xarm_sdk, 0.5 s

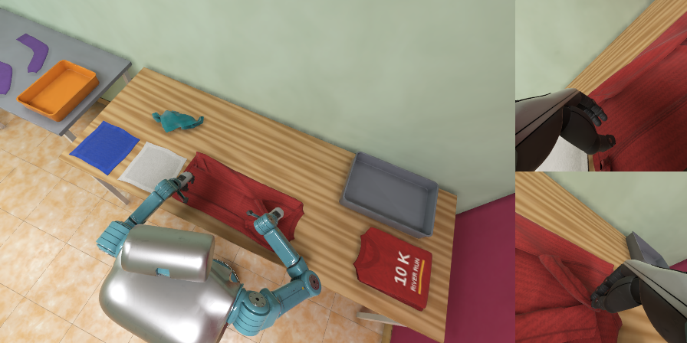R 455 -183 82, -5 2 -100, 93 -37 -5, 0, tips 14 41 125, 21 50 125, 2 49 125. L 425 269 72, 5 1 -100, -100 -8 -5, 29, tips 15 -25 124, 21 -69 126, 4 -69 125. Base. Camera 77 -178 1296, 43 13 -90, 44 -90 8
right.set_servo_cartesian([455.1, -183.0, 81.9, -177.2, 0.1, 68.0])
right.set_gripper_position(0)
right.move_thumb(13.6, 41.1, 125.0)
right.move_index(21.3, 49.5, 125.4)
right.move_middle(1.7, 49.2, 124.9)
left.set_servo_cartesian([425.2, 269.3, 72.2, -177.1, 0.0, -85.3])
left.set_gripper_position(257)
left.move_thumb(15.0, -24.7, 124.4)
left.move_index(21.2, -68.6, 125.6)
left.move_middle(3.6, -68.8, 125.4)
base.move(0.0, 0.0, 0.0)

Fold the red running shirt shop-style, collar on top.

right.set_servo_cartesian([452.7, -182.5, 67.0, -180.8, 0.2, 66.9])
right.move_thumb(18.8, 71.7, 109.9)
right.move_index(19.0, 29.8, 115.6)
right.move_middle(5.0, 39.9, 119.3)
left.set_gripper_position(259)
left.move_thumb(14.9, -24.4, 124.7)
left.move_index(21.1, -68.7, 125.6)
left.move_middle(3.7, -68.9, 125.4)
base.move(0.0, 0.2, 0.0)
